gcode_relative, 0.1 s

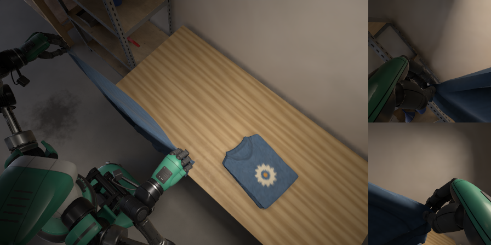R 496 -294 1349, 57 0 -82, 82 1 57, 0, tips 16 45 122, 20 59 126, 3 58 126, -12 51 121, -28 53 109. L 493 287 1385, 56 -1 -83, -83 -2 -56, 0, tips 16 -49 121, 22 -60 126, 4 -56 124, -13 -53 121, -28 -55 109. Base. Camera 418 -383 2077, 23 21 -95, 67 -74 0

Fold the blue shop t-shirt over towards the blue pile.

T1 G91 G1 X-5.6 Y-0.5 Z-0.8 A0.0 B0.7 C0.0 S0.6
T2 G91 G1 X-4.2 Y0.8 Z-0.8 A0.0 B0.7 C0.0 S0.0
